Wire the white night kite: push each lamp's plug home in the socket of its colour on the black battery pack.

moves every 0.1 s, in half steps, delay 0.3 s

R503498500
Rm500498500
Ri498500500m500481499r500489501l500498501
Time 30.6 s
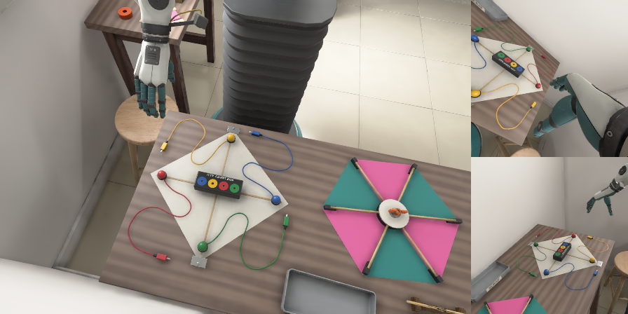C563 R459647371500600500484500401096t515488623i521606624m504606625r487607622l472604602e415545432

Ri496500500m500456485r500458494l502476507
Ri495500500m502445462r502437467l506446496
Rm502459456r503450448l507439468
Ri498500500m502483469r502477457l505462455
Rl501489465
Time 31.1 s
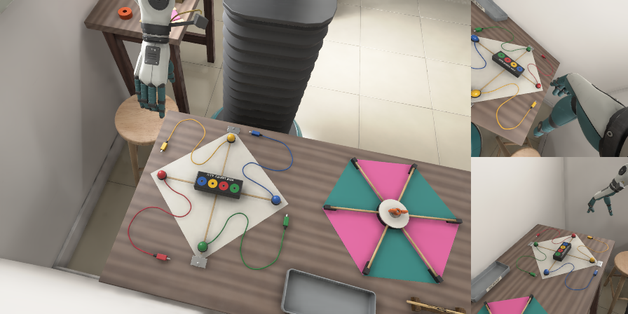C563 R459647370500600500484500401086t515488623i518605624m504572617r487577620l473589608e415545432

Rm500499494l500500486
Rm500500496r500500498l500501494
Rm500500497r500500498 B501499506
Rr500500498 B503496521
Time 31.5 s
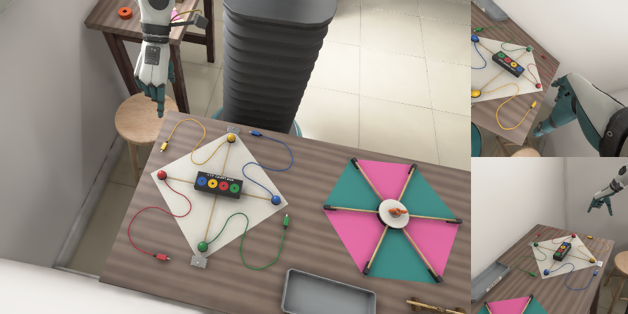C563 R459647370500600500484500401072t515488623i516605624m506544578r490539571l478538564e415545432

Rr500500498 B505492540
B507489554
Rr500500498 B508489557
Rr500501499 B508490550
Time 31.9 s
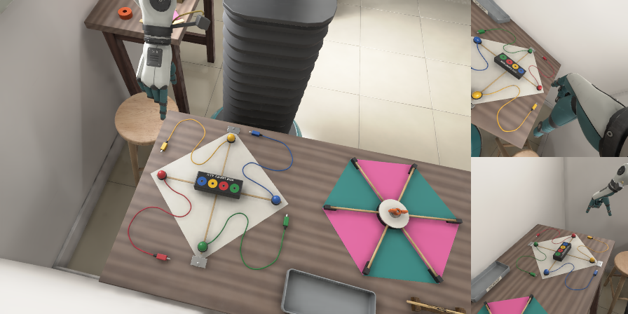C563 R461647368500600500488500401072t515488623i515605624m506544575r490539568l478539560e415545429

Rr500501499 B505493534
hold
hold
hold
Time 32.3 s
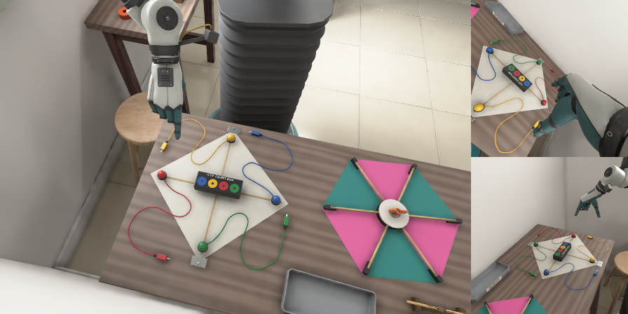C563 R470647354500600500503500400072t515488623i515605624m506544575r490540567l478539560e416545409

hold
hold
hold
hold
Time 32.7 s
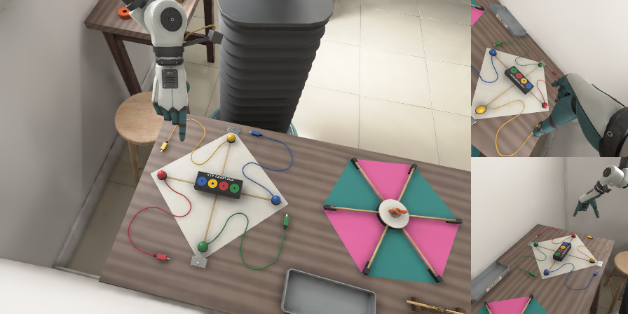C563 R471647354500600500504500400072t515488623i515606624m506544575r490540566l478539560e416545406

hold
hold
R497500503499496502500t500502501i500498501
R487504503497490503500t500512501i500489501
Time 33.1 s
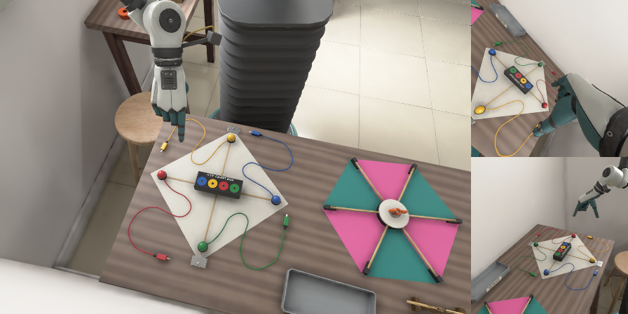C563 R471647353500600500504500400072t515488623i515606624m506544575r490540566l478539560e416545406

R472512506494480508500i500488501
R461518510488472511500t500513501i500487500
R456520516486466514500i500488500
R456520519487464516500t500506498i500486500
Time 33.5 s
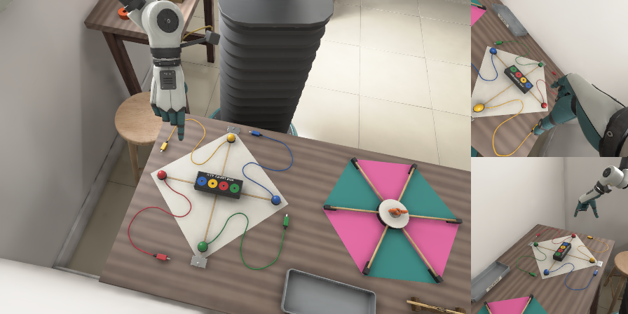C563 R469648354499600499508499400062t515493624i515598626m506544575r490540566l478539560e414547408

R464518519487466516500t500509499i500487500
R469518519487468516500t500511500i500488500
R473520517485470516500t500512500i500489500
R476522517486470517500t500511500i500496500
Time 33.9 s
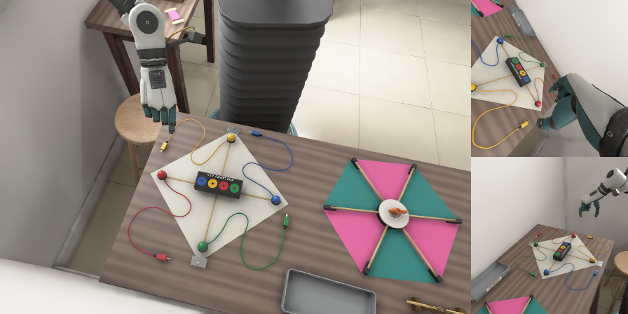C563 R461652356491599491529493404042t515506624i516581625m506544575r490540566l478539560e406561425

R480526515486472517500t500509500i500496500e517592593
R486528511487472516500t500498500i500499500e521576576
R487530510486472517500t501507499i501488498m500500498r500500498l501500498e524564563
R488532508486472517500t500504500i499498500m500500499r500500499l501500499e534578566
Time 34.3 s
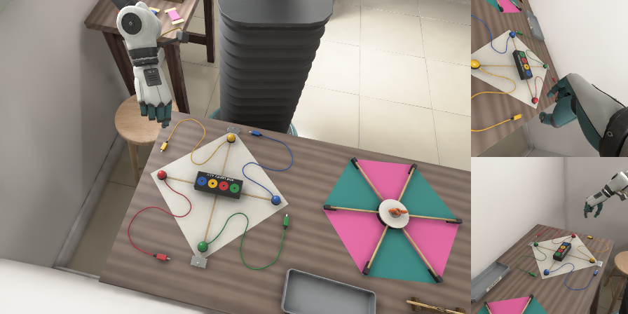C563 R455656359484597480547489413023t515519624i516571625m506544575r490540566l478539560e404579446

R492536507486474517500m500500501e546588568
R496538505486474517500t500505499i500498499m500500501
R497542503485472519500t500501500i500502500r500500501l500500501
R497544503484472520500
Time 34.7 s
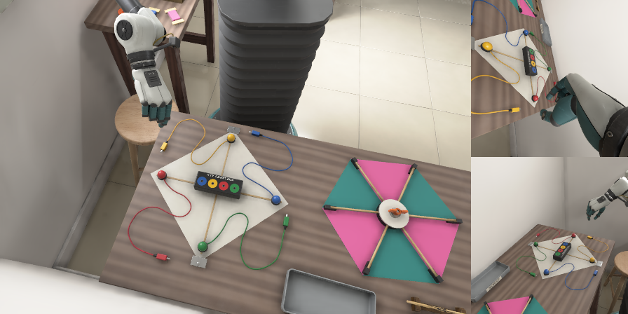C563 R452661361479592468563488423015t515525624i516565625m506544573r490540565l479539559e409593459

R497546500484474520500
R500548500485474521500
R501548498485474521500
R502550501485472521500
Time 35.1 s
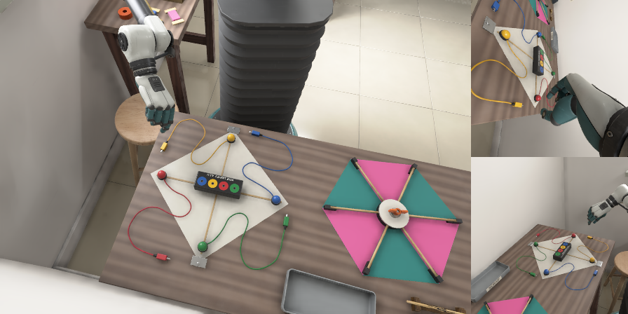C563 R451669362475586455576489436014t515526624i516567625m506544574r490540566l479539560e418608469

R503550500486474520500
R503550500486476520500
R504546498489480517500
R506538499491486511500
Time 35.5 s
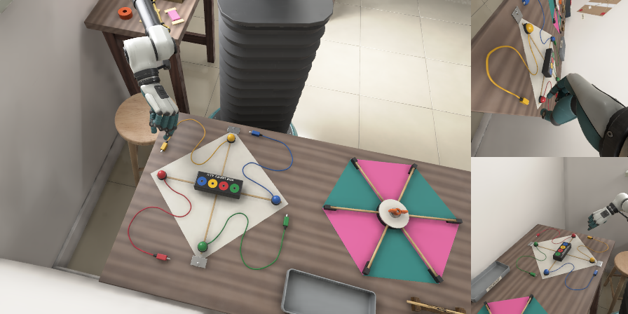C563 R450678361473578443587494451015t515526624i516568625m506544574r490540566l479539560e428618474

R506526499495492506500
R503516500
hold
R501502498
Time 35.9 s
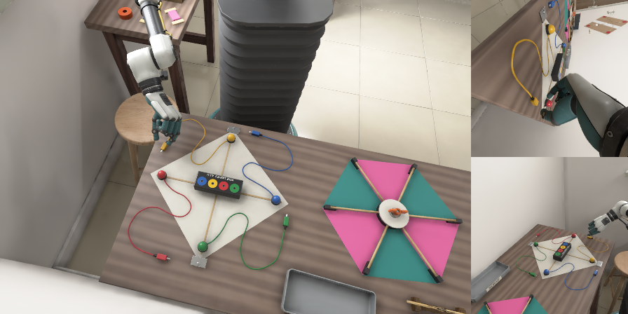C563 R451687361473571435592499461015t515526624i516568625m506544574r490540566l479539560e434624475

hold
hold
hold
hold
hold
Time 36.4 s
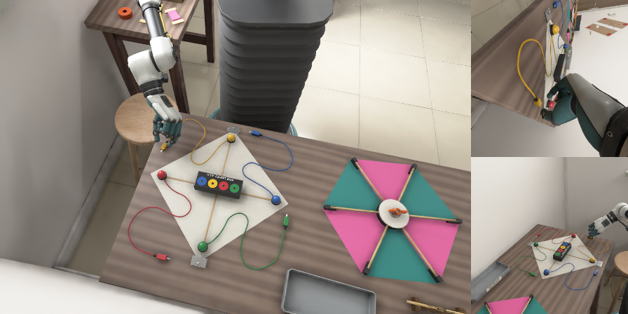C563 R451688361473570434592500462015t515526624i516568625m506544574r490540566l479539560e436625475

R504494498
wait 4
R502502501t500507499i500494499m500500499r500500499l500500499
R502506501500498500500t500502500i500498500m500499500r500500499l500500499
R502510504t501509498i501492498m500500499
R502510501t500498501i500501501m500500501r500500501l500500501
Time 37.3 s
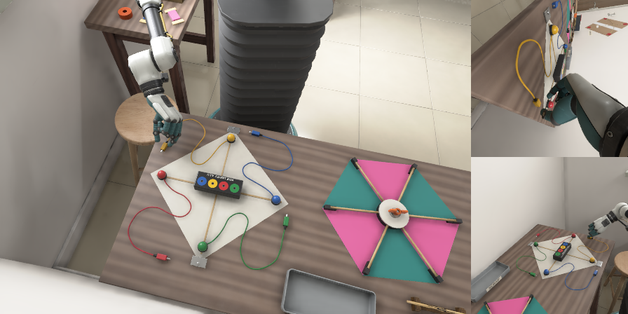C563 R451688361473570434592500462015t515526624i516568625m506544574r490540566l479539560e436625475

R502510501t500505499i500496499m500501500r500501500l501500500
R503510500t499496501i499504501m500500501r500500501
R503510500503498500500
R503510500
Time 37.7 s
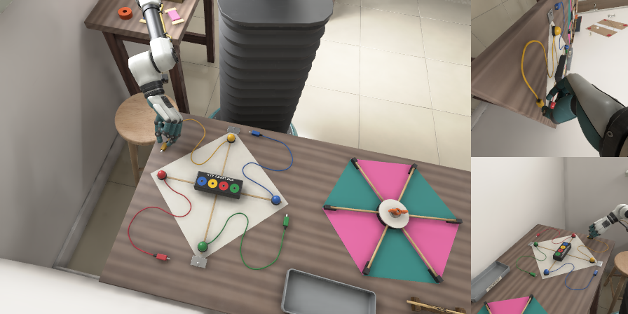C563 R451690361474570434593500463007t516531624i516563625m506543574r490540566l478539560e436626475

R500508500
R501508498
R501506498
R504508498
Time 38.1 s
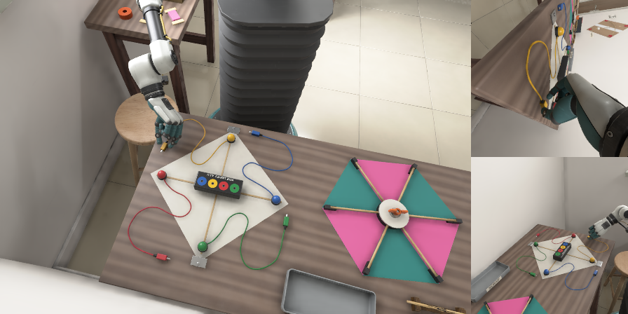C563 R451692362474571435593500463011t515529624i515566625m506543575r490540566l479539559e437627474

R503508500
R501508498
R500496500
hold
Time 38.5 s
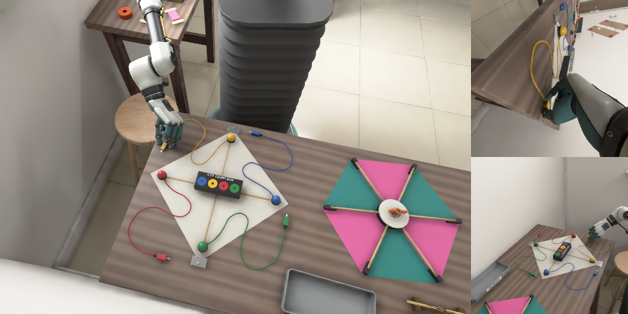C563 R451694362474571434593500464011t514528624i515565625m506543575r490540566l479539559e438627474

Rt502500500
Rt501500500
hold
hold
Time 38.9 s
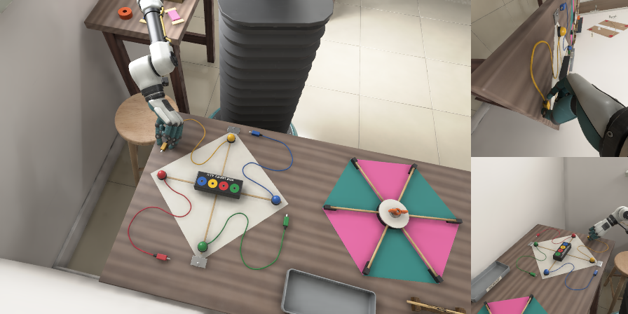C563 R451694362474571435593500463012t515528624i515566625m506543575r490540566l479539559e438627474

Rt500505500i500496500
hold
Ri500496500
Rt500504500i500496500
Rt500504500i500496500
Rt500504500i500495500
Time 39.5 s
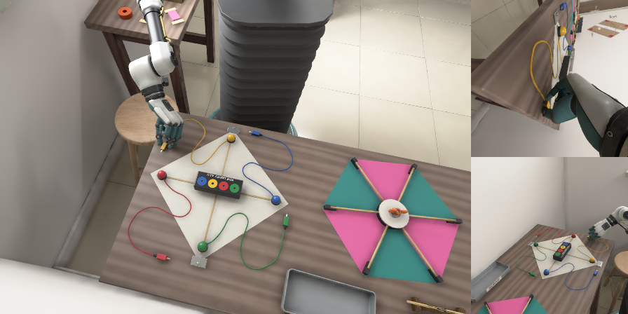C563 R451694362474571435593500463007t515531624i515563625m506543574r490540566l479539559e438627474

Rt500501500i500499500
Rt501505498i501494498m500500499r500500499
Rt501510496i502490496m500500497r500500497l500500498
Rt501513495i502488495
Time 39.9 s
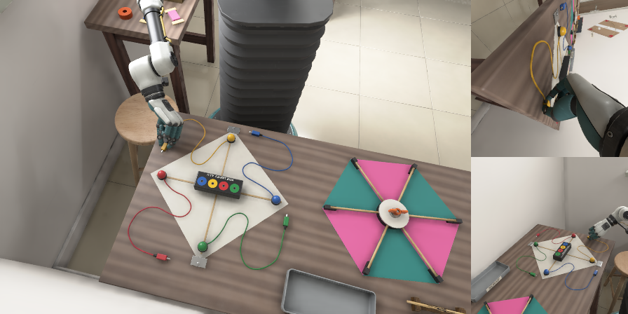C563 R451694362474571435593500463002t515534625i516560626m506543574r490540566l479539559e438627474

Rt501512496i502489496m500500497r500500497l501500497
Ri502488496m500500497r500500497
Rm500500497r500500497l501501498
Rm500500497r500500497l500500498
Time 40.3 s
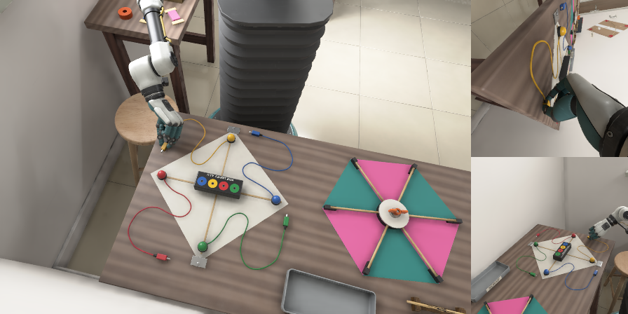C563 R451694362474571435593500463001t515535624i516558625m506544572r490540563l479539557e438627474

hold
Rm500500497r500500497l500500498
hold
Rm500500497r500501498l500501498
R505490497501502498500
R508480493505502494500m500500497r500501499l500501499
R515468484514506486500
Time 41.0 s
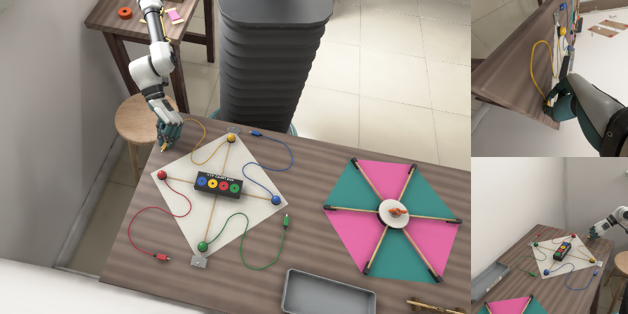C563 R451694362474571435593500463001t515535624i516558625m506544566r490540559l479540553e438627474

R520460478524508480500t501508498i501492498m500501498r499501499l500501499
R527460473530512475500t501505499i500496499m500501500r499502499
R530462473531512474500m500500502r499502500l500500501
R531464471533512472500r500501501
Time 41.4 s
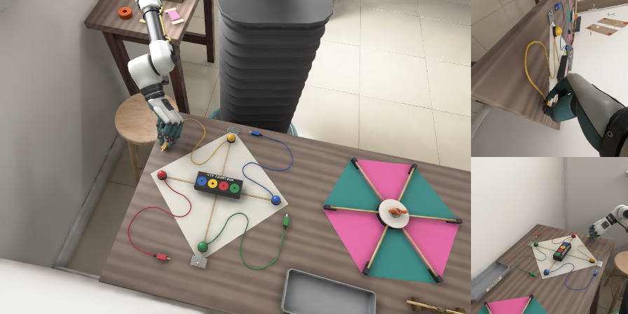C563 R452691361476574437592498462001t515535624i516558625m507544563r491541557l478541552e437627473

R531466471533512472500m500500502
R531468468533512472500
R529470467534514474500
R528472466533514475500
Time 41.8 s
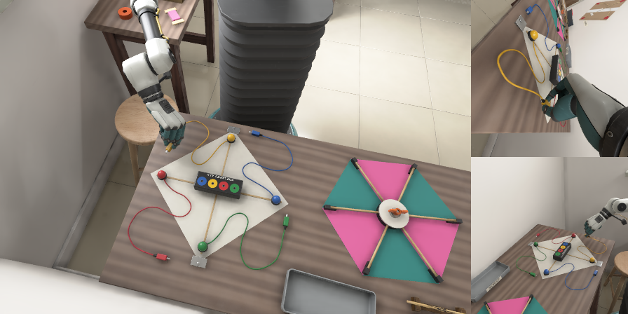C563 R457685357485588455588491454002t515535624i516559626m507544564r490542557l478541552e434628465

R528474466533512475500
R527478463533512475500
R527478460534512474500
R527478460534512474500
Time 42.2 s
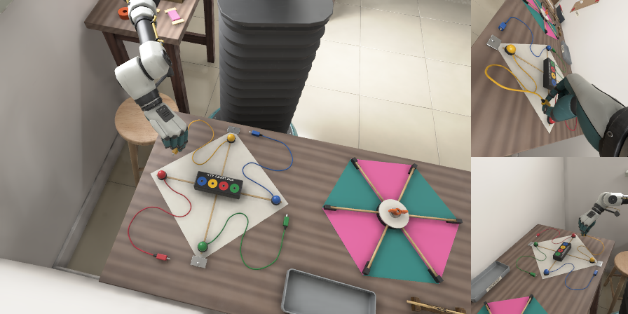C563 R463680352499597475582487444002t515535624i516559626m507545565r490542558l478541552e436631454

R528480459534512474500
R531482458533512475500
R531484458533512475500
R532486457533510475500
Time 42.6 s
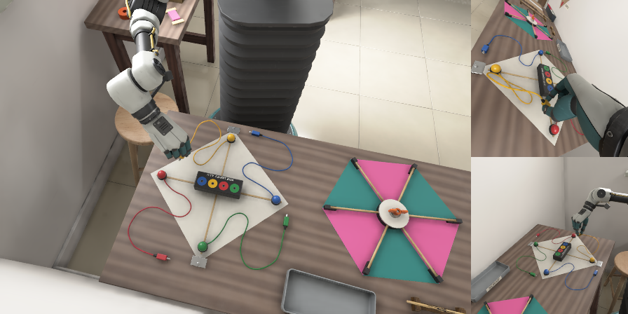C563 R468677345514599496575487435002t515535624i516559626m507545565r490542558l478541552e440635440

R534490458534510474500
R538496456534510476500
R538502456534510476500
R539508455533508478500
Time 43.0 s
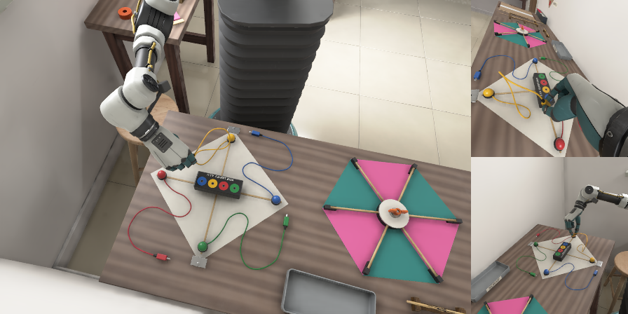C563 R474674338531594515568490427002t515535624i516559626m507545565r490542558l478541552e447637426

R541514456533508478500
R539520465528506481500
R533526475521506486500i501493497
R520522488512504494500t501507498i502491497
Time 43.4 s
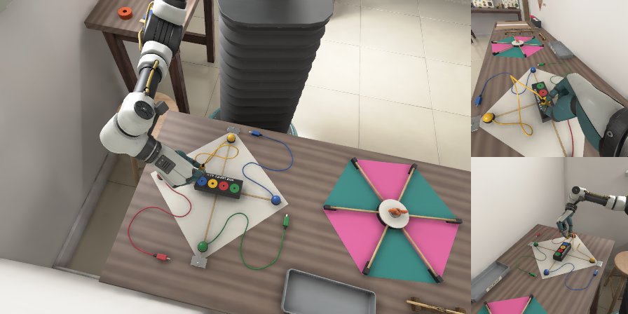C563 R482674330547582533562496422002t515535624i516559626m507545565r490542558l478541552e456635411

R510514498t500506498i501493498m500500499r500500499l501500499
Rt500505499i500495499l501500500
R500502503m500500501r500500501
R502498501r500500501l500500501
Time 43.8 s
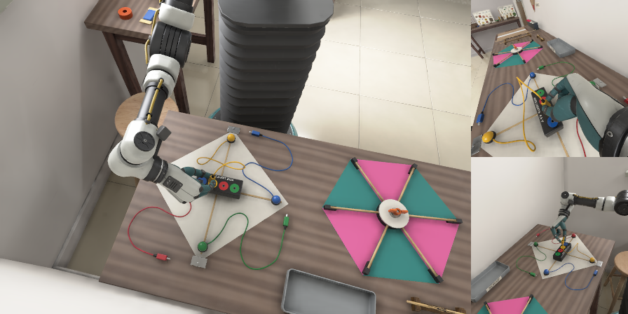C563 R488679325556571543559502419002t515535624i516558625m507545565r490542558l478541552e463631399

Ri501495498
hold
hold
hold
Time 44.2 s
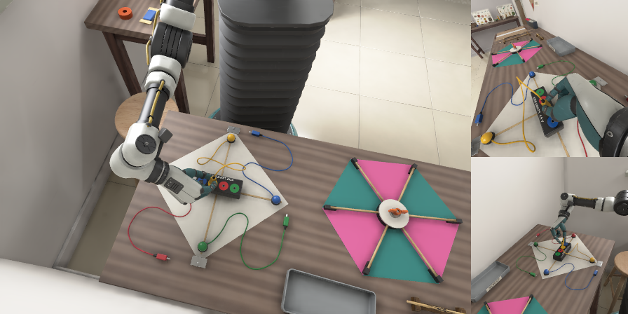C563 R488680325556571543559503419002t515535624i516559626m507544565r490542558l479541553e463631399

R501496506
hold
hold
hold
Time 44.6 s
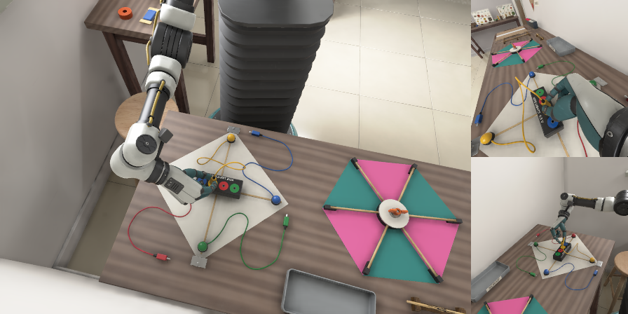C563 R488680325556571543559503419002t515535624i516559625m507545566r490542558l478541553e463631399

R500496500505500494500
R500498500511500486500
R497500500517500483500
R499500502517500483500
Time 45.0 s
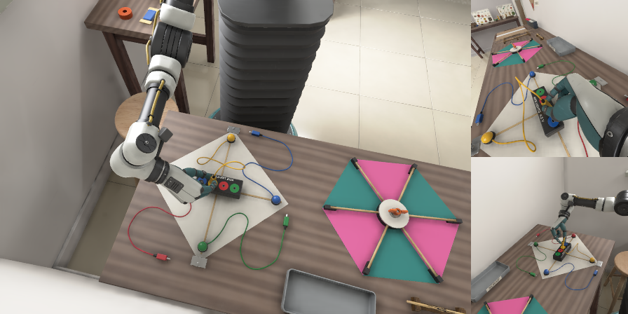C563 R488680325556571543559503419002t515535624i516559625m507545566r490542558l478541553e463631399

R499500502515500484500
R500500500514500486500
R500500500510500488500
R503496503506498492500e508418429
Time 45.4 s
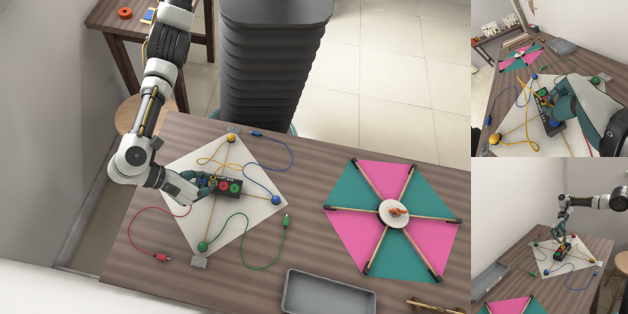C563 R488680325563560550559504420002t515535624i516559625m507545566r490542558l478541553e463626393

hold
Rt502506498
hold
hold
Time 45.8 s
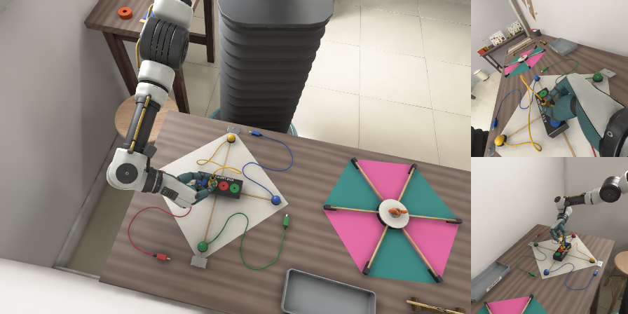C563 R488680325567552553560505420002t515535624i516559625m507545566r490542558l478541553e464614382

Rt500505499
hold
hold
hold
